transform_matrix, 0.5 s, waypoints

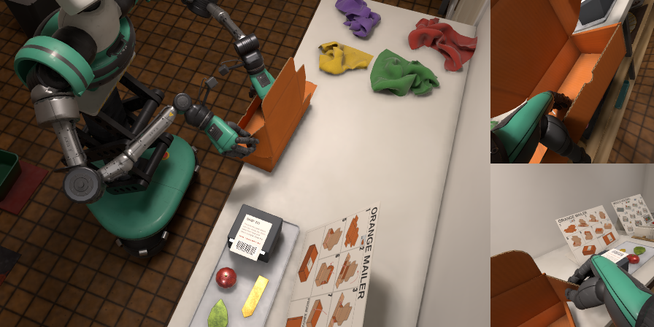R 581 -125 967, 65 44 -62, 63 -76 12, 0, tips 14 38 124, 21 51 126, 4 54 125, -13 54 122, -28 49 109. L 531 114 820, -2 8 -100, -83 55 6, 96, tips 15 12 123, 21 -105 124, 4 -105 125, -12 -107 122, -28 -104 102. Base. Camera 819 -864 2073, -18 51 -84, 94 34 0
right matrix: 0.418 0.634 0.651 0.581 0.470 -0.764 0.442 -0.125 0.777 0.121 -0.617 0.967; gripper: 0.000; thumb: 0.014 0.038 0.124; index: 0.021 0.051 0.126; middle: 0.004 0.054 0.125; ring: -0.013 0.054 0.122; little: -0.028 0.049 0.109
left matrix: -0.558 -0.830 -0.022 0.531 -0.828 0.555 0.080 0.114 -0.054 0.062 -0.997 0.820; gripper: 0.096; thumb: 0.015 0.012 0.123; index: 0.021 -0.105 0.124; middle: 0.004 -0.105 0.125; ring: -0.012 -0.107 0.122; little: -0.028 -0.104 0.102
base: 0.000 0.000 0.000

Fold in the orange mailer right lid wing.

right matrix: 0.449 0.556 0.700 0.578 0.389 -0.827 0.407 -0.116 0.804 0.090 -0.588 0.966; thumb: 0.017 0.049 0.121; index: 0.020 0.046 0.124; middle: 0.004 0.053 0.124; ring: -0.013 0.051 0.121
left matrix: -0.564 -0.822 -0.085 0.524 -0.825 0.555 0.107 0.117 -0.041 0.130 -0.991 0.805; gripper: 0.086; thumb: 0.015 0.011 0.123; middle: 0.006 -0.086 0.129; ring: -0.012 -0.107 0.121; little: -0.028 -0.104 0.103
